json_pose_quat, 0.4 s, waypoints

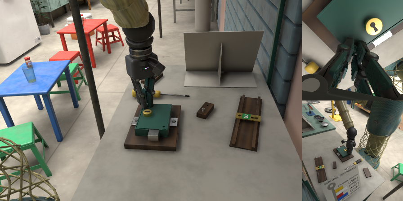R 655 -6 861, -1 0 -100, -94 -34 1, 8. Camera 638 -699 1276, 4 85 -52, 99 -10 -8
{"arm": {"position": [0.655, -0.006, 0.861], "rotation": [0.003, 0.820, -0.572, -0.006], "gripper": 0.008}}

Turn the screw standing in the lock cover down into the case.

{"arm": {"position": [0.664, -0.007, 0.859], "rotation": [0.006, 0.497, -0.868, -0.002], "gripper": 0.000}}
